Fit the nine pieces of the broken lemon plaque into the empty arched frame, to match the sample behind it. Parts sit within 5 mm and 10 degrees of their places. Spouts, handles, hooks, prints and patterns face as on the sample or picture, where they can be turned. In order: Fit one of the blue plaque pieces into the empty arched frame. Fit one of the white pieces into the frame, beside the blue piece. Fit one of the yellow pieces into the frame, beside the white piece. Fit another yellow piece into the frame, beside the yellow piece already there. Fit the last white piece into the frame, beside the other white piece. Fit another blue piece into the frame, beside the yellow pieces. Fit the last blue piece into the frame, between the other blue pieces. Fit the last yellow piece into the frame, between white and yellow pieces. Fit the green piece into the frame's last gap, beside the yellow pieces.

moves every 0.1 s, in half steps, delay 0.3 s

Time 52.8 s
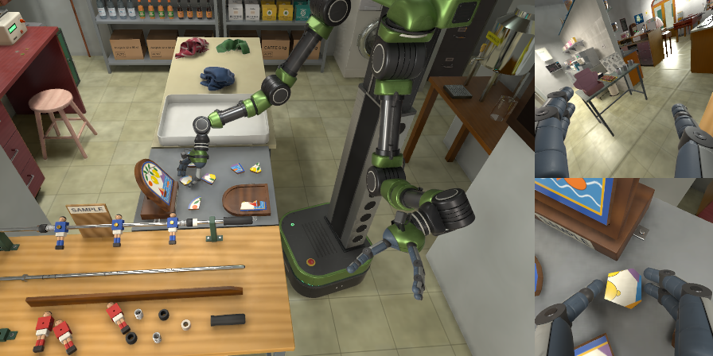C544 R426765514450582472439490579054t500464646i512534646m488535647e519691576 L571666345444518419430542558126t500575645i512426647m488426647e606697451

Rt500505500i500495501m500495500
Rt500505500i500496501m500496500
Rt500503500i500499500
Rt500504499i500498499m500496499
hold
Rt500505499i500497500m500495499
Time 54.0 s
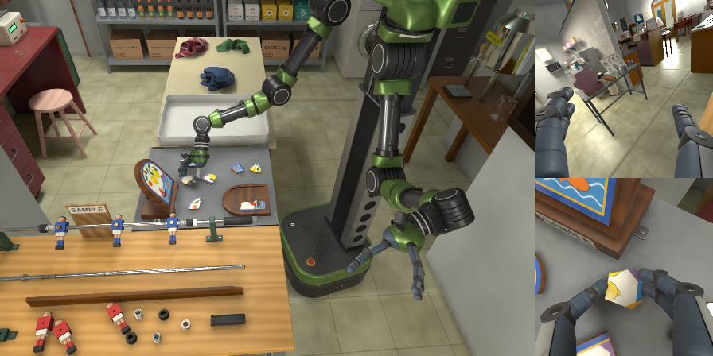C544 R427763514451582472438490578041t500470645i512526646m488530647e520693577 L571666345444518419430542558126t500575645i512426647m488426647e606697451

R551476485514418509500
R550480484519416513500
R550484484522416516500
R550486484524418520500
R551488485526420523500
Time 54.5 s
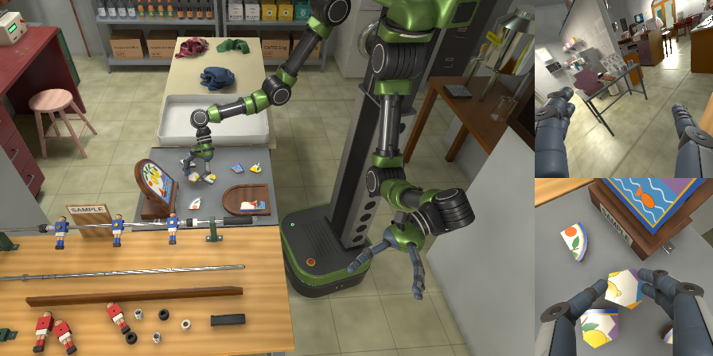C544 R437757510465583457409481538041t500470645i512526646m488530647e519691576 L571666345444518419430542558126t500575645i512426647m488426647e606697451

R550490484529422526500
R550490484528422529500
R550492484529422531500
R548492485528424532500
R548494485528424532500
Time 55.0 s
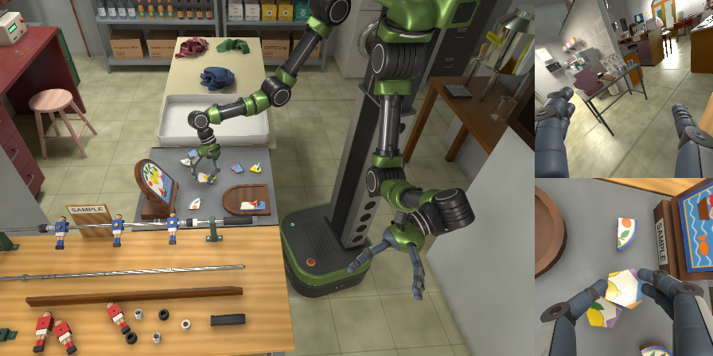C544 R447755506476586456409464478041t500470645i512526646m488530647e520690570 L571666345444518419430542558126t500575645i512426647m488426647e606697451

R548494485528424532500
R550496484528422532500
R548496485527422530500
R548496485524420527500
R548496485525420524500
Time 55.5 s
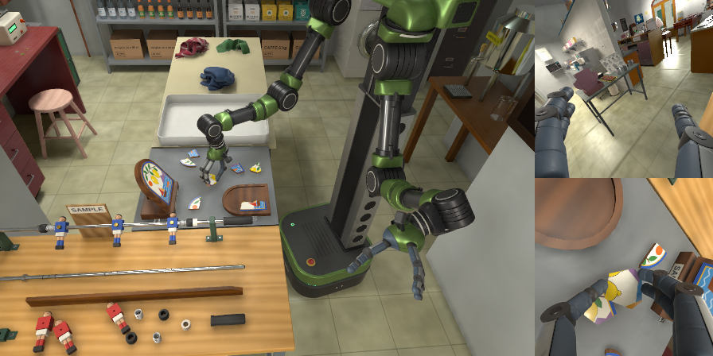C544 R457754503479590461446456428041t500470645i512526646m488530647e527693566 L571666345444518419430542558126t500575645i512426647m488426647e606697451

R547496483525420521500
R545498484527420517500
R545498484527418513500
R544498486529418509500
R544500486531418505500
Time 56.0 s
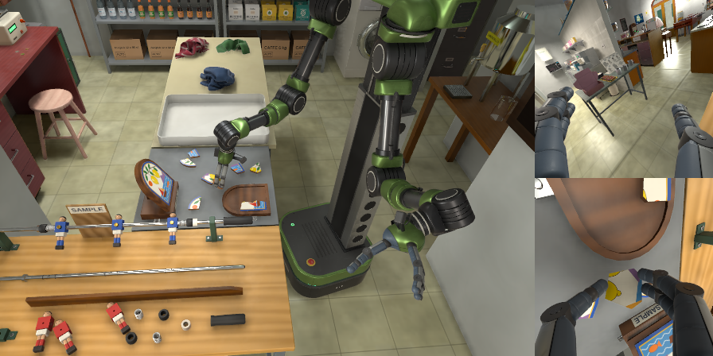C544 R467753499484593467502467406041t500470645i512526646m488530647e535696564 L571666345444518419430542558126t500575645i512426647m488426647e606697451

R543500484531420502500
R541500485533420498500
R540500483535420497500
R538500485535422494500
R538500485539422492500
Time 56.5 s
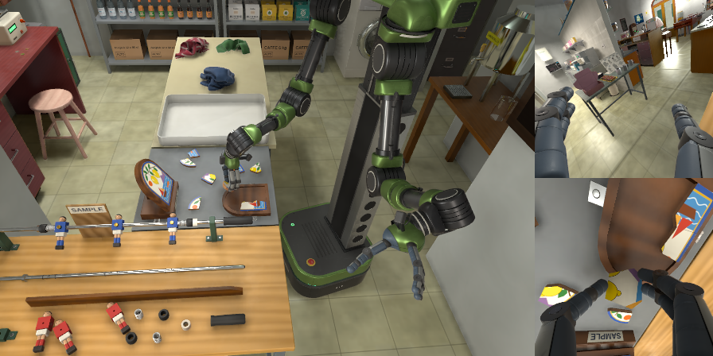C544 R476754496497598482556487418041t500470645i512526646m488530647e539696561 L571666345444518419430542558126t500575645i512426647m488426647e606697451

R538502485540424491500
R538504485542424490500
R535504484543426488500
R534504485543426488500
R535506484545426487500
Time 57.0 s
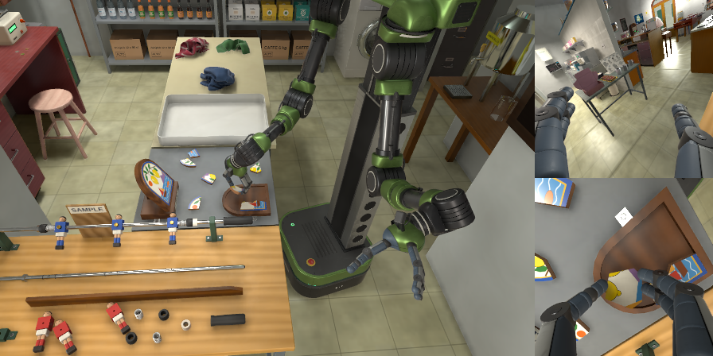C544 R484754493505599511591500459041t500470645i512526646m488530647e541693555 L571666345444518419430542558126t500575645i512426647m488426647e606697451

R535508487545428487500
R535510487548432488500
R530512491542442490500
R526514491531456492500
R516514495519472496500
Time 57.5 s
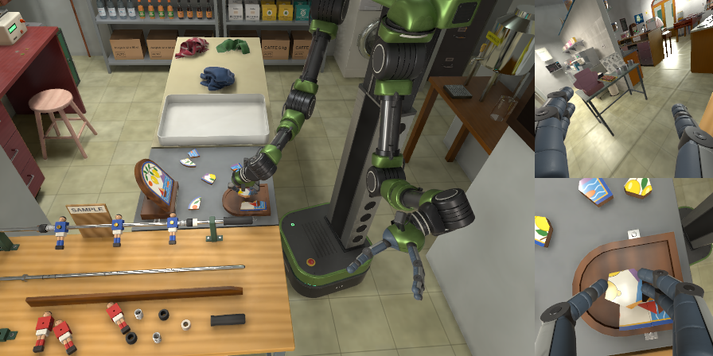C544 R491756490499590544599496510041t500470645i512526646m488530647e543688546 L571666345444518419430542558126t500575645i512426647m488426647e606697451

hold
R504504502504496499500
hold
hold
hold
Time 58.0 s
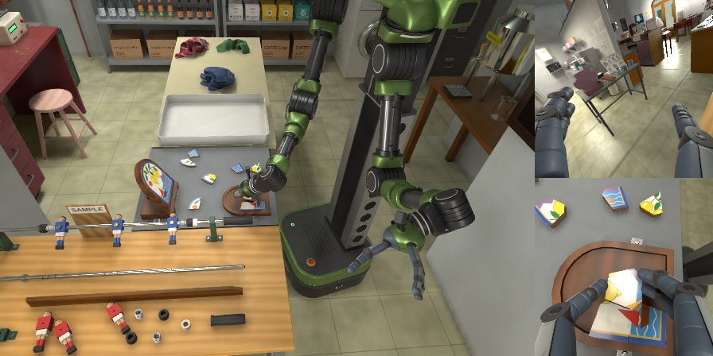C544 R494758489491582557595490529041t500470645i512526646m488530647e545685541 L571666345444518419430542558126t500575645i512426647m488426647e606697451

R501508502499498498500
R500518503
R500520503
R500518503
R502510499
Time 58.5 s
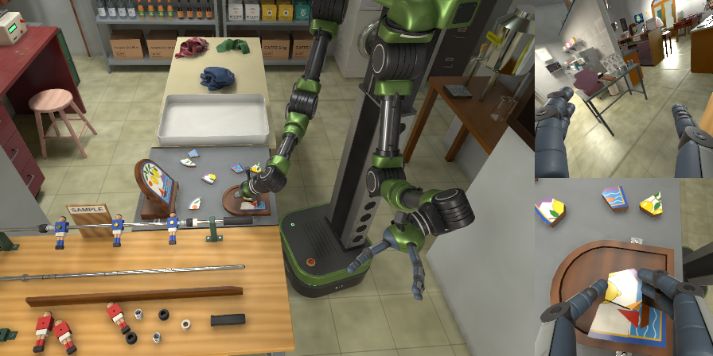C544 R494760489492582557595489530041t500470645i512526646m488530647e544685540 L571666345444518419430542558126t500575645i512426647m488426647e606697451

R502504496
hold
hold
hold
hold
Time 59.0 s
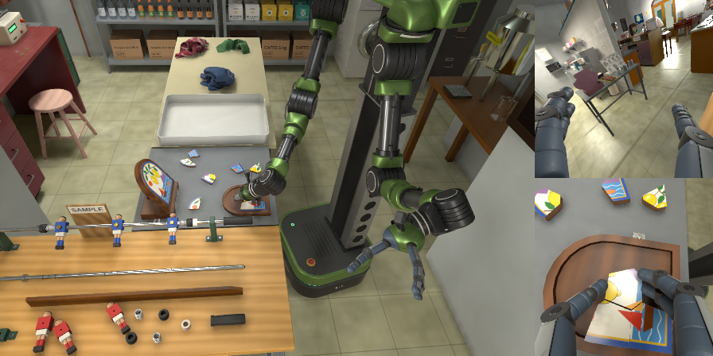C544 R494762488492582557595489530041t500470645i512526646m488530647e543683538 L571666345444518419430542558126t500575645i512426647m488426647e606697451

Rt500502500m500497500
Rt500499500m500499500
Rt500498500i500502500m500501500
Rt500497500i500503500m500503500
Rt500496500i500505500m500504500
Rt500493500i500510500m500508500
Rm500506500
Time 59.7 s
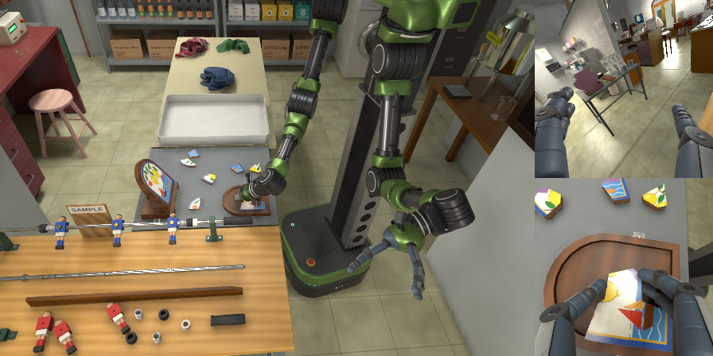C544 R494762488492582557595489530045t500468645i512528646m488532647e543683538 L571666345444518419430542558126t500575645i512426647m488426647e606697451

hold
Rt500498500i500503500
Rt500498500
R500490503
R496476505
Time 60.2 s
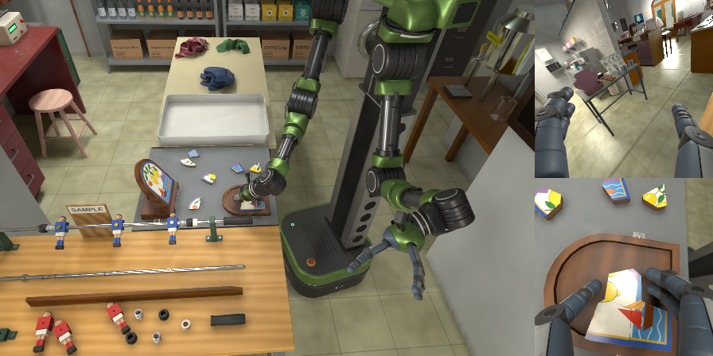C544 R494762488492582557595489530060t500461645i512537646m488538647e543683538 L571666345444518419430542558126t500575645i512426647m488426647e606697451

R490466510490508503500
R483460517473520507500
R478462524457534512500t500501500
R474468529446546514500
R474476529442554515500
R474482526439558515500
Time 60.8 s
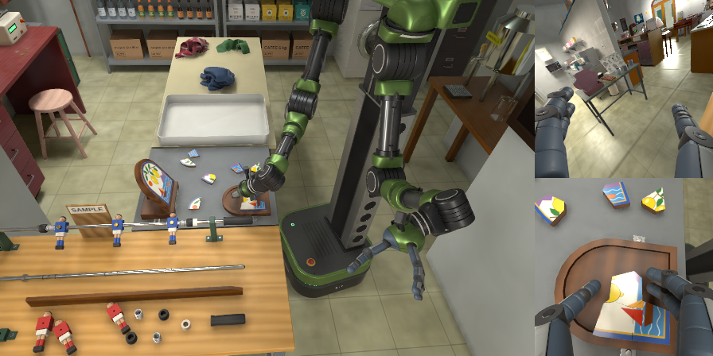C544 R492757489493586550597493525061t500460645i512538646m488538647e545689546 L571666345444518419430542558126t500575645i512426647m488426647e606697451

R474484526440560516500
R476488525440560516500
R474490526443562517500
R476492525445562515500
R474492526446564514500
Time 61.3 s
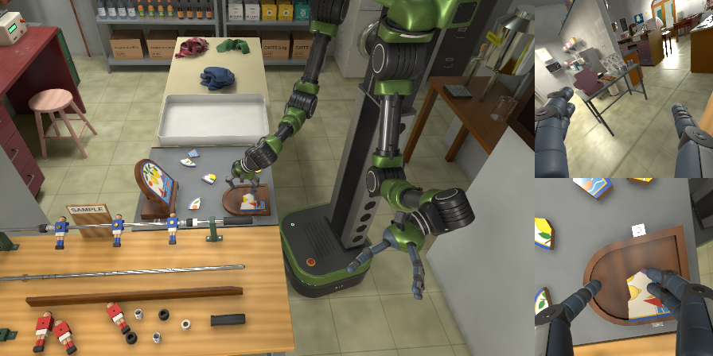C544 R486753494495599512599506486060t500461645i512538646m488538647e547698563 L571666345444518419430542558126t500575645i512426647m488426647e606697451

R474494526448566513500
R474496526449568512500
R474498526450568509500
R472498526452570505500
R470498527454572501500
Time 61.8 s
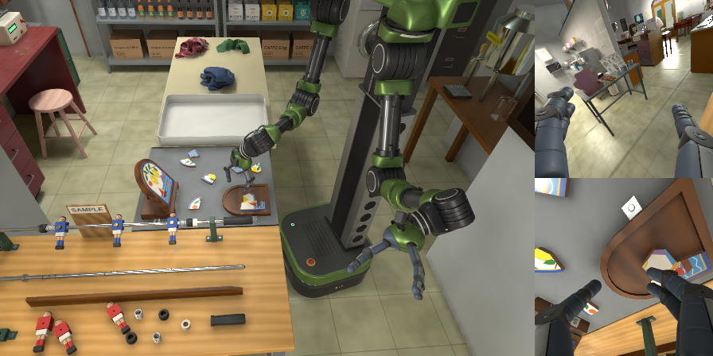C544 R481752498482596477581501442060t500461645i512538646m488538647e551703574 L571666345444518419430542558126t500575645i512426647m488426647e606697451

R470500527458574496500
R467500526460576489500
R467502526463576483500
R466502525465576476500
R466502525469574471500
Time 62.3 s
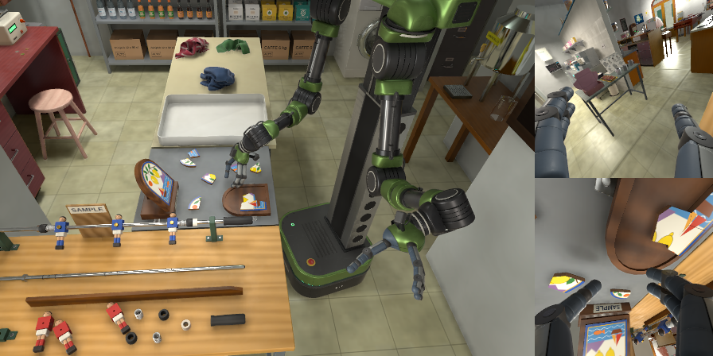C544 R474752502464585461543477412060t500461645i512538646m488538647e552704578 L571666345444518419430542558126t500575645i512426647m488426647e606697451

R466502525471572464500
R466502525472570458500
R466502525472568454500
R468504523470566452500
R468506523471564450500
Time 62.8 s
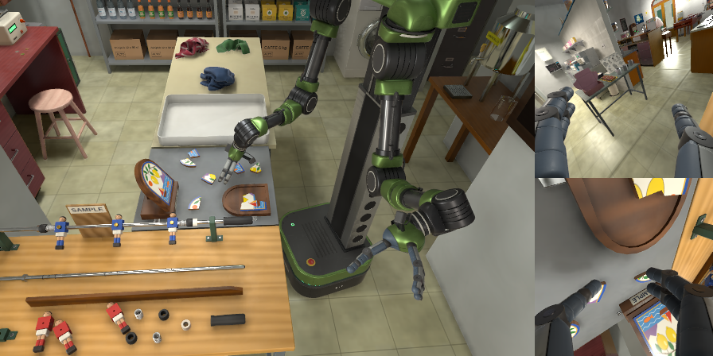C544 R467752507459583462487454412060t500461645i512538646m488539647e545702575 L571666345444518419430542558126t500575645i512426647m488426647e606697451

R470506524471564450500
R470506524470562448500
R470508524469562451500
R470510524468564452500
R470512524467566455500
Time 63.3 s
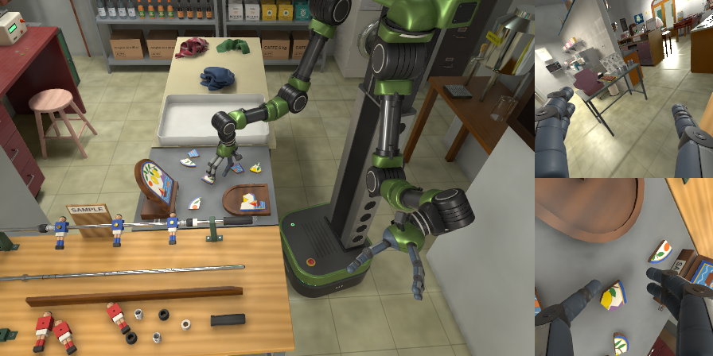C544 R460754511471588461434453442060t500461645i512538646m488539647e533698574 L571666345444518419430542558126t500575645i512426647m488426647e606697451

R472512523467568455500
R472516523468568459500
R474520522470570465500
R477522519476562473500
R485522516482548481500
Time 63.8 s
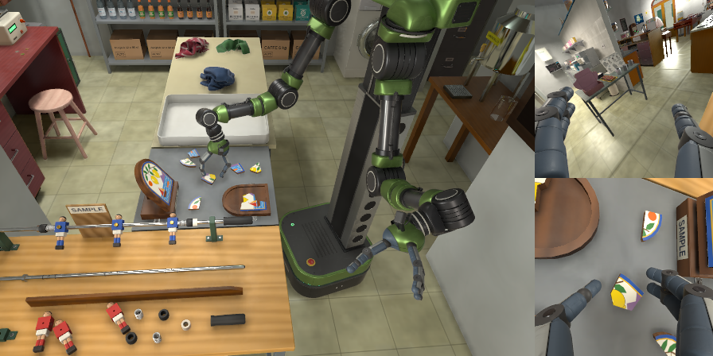C544 R454757515481586452404473490060t500461645i512538646m488539647e525695578 L571666345444518419430542558126t500575645i512426647m488426647e606697451

R491518511489532488500
hold
hold
hold
hold
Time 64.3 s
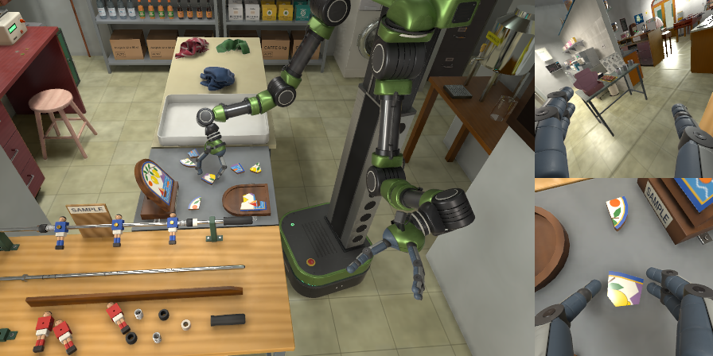C544 R450761518476582448405490528060t500461645i512538646m488539647e526696582 L571666345444518419430542558126t500575645i512426647m488426647e606697451

R500510503
R500520503
R500524503
R501522502
hold
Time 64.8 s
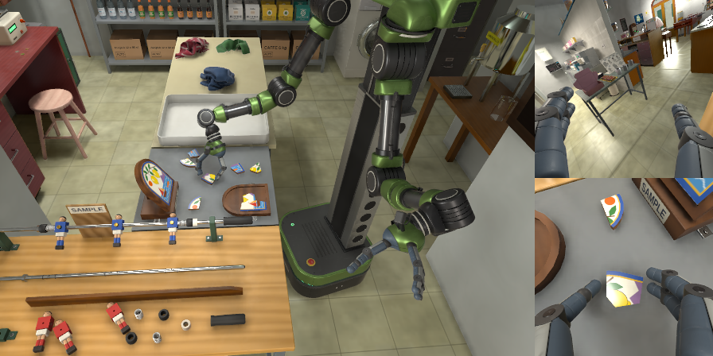C544 R450763518476582448405491530060t500461645i512538646m488539647e525696582 L571666345444518419430542558126t500575645i512426647m488426647e606697451

hold
hold
Rt500499500
hold
hold
Rt500505500i500495500m500495499
